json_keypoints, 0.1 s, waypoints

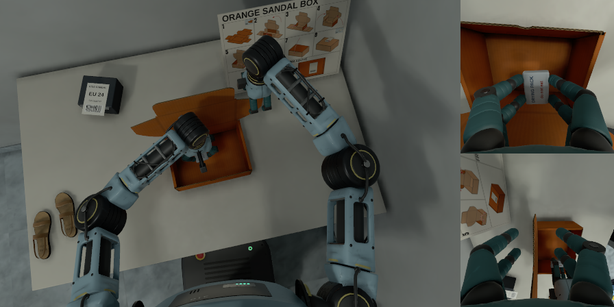R 596 -152 264, 0 0 -100, -99 -11 0, 56, tips 19 -36 131, 19 36 132, -19 37 131, -19 -36 131. L 492 29 130, -1 1 -100, -16 99 1, 35, tips 19 23 131, 19 -28 131, -19 -25 131, -19 26 131. Base. Camera 251 -38 1118, 22 -3 -98, -13 -99 0
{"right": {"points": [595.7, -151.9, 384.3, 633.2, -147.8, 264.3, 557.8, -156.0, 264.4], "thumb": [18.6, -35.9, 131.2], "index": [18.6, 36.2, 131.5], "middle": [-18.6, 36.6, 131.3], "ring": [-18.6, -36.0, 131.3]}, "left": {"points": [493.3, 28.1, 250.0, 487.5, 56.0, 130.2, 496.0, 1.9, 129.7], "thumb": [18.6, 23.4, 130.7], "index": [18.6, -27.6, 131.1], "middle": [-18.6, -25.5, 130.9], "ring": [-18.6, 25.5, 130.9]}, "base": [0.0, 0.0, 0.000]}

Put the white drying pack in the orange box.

{"right": {"points": [595.3, -152.1, 384.4, 632.8, -148.1, 264.4, 558.0, -155.9, 264.3], "thumb": [18.6, -35.7, 131.1], "index": [18.6, 35.8, 131.5], "middle": [-18.6, 36.4, 131.3], "ring": [-18.6, -35.6, 131.3]}, "left": {"points": [535.3, 8.6, 145.2, 533.4, 29.0, 25.2, 537.8, -11.0, 25.1], "thumb": [18.6, 13.1, 128.0], "index": [18.6, -10.9, 126.6], "middle": [-18.6, -9.0, 126.2], "ring": [-18.6, 10.7, 126.5]}, "base": [-0.2, 0.2, 0.000]}
